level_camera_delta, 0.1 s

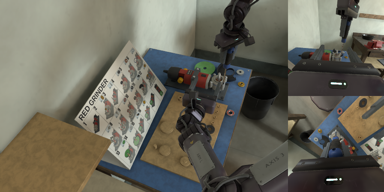R 242 675 750, -1 100 5, -89 1 -45, 33. L 154 706 658, 43 -1 90, 90 0 -43, 75. Base. Camera 898, -9 75 66, 99 12 0

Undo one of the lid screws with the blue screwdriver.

R500503499500487500468 L500500500 B500500500
